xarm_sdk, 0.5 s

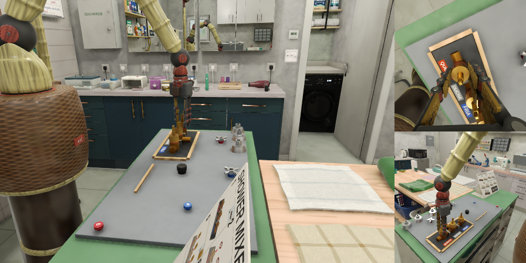R 544 265 969, -1 0 -100, 94 -35 0, 36. Base. Camera 778 -817 1307, -14 93 -33, 99 14 -2
arm.set_servo_cartesian([543.6, 265.4, 968.5, -179.8, 0.3, 69.8])
arm.set_gripper_position(229)
base.move(0.0, 0.0, 0.0)

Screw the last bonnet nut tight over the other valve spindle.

arm.set_servo_cartesian([543.5, 266.0, 968.5, -180.0, -0.3, 39.8])
arm.set_gripper_position(327)
base.move(0.1, 0.0, 0.0)
